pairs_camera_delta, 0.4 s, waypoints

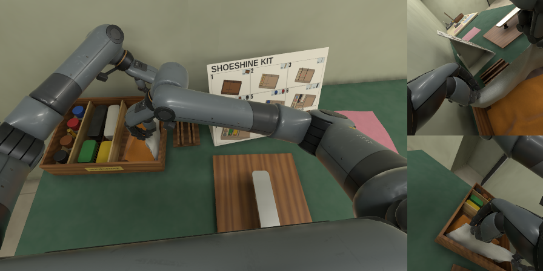R -176 -2 592, 0 53 85, -100 1 0, 0, tips 17 44 121, 24 56 125, 6 53 123, -14 42 56. L -183 -146 702, 0 52 85, -100 2 -1, 0, tips 18 -43 122, 24 -56 124, 6 -53 124, -14 -43 57. Base. Head -6 58. Camera 660, 0 -53 -85

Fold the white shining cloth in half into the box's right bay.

R: position x=-8 y=+10 z=+10 rotation rx=+0.3 ry=-1.4 rz=-1.3 thumb thumb_x=+3 thumb_y=+17 thumb_z=-8 index index_x=-1 index_y=-14 index_z=-6 middle middle_x=+0 middle_y=-9 middle_z=-5 ring ring_x=+0 ring_y=+0 ring_z=+0 | L: position x=-18 y=+7 z=+6 rotation rx=+0.0 ry=-0.9 rz=-1.5 thumb thumb_x=+3 thumb_y=-20 thumb_z=-9 index index_x=-1 index_y=+12 index_z=-5 middle middle_x=+0 middle_y=+9 middle_z=-5 ring ring_x=+0 ring_y=+0 ring_z=+0 | base forward=+0 left=+0 turn_left=+0.0 | head pan=+0.2 tilt=+0.0
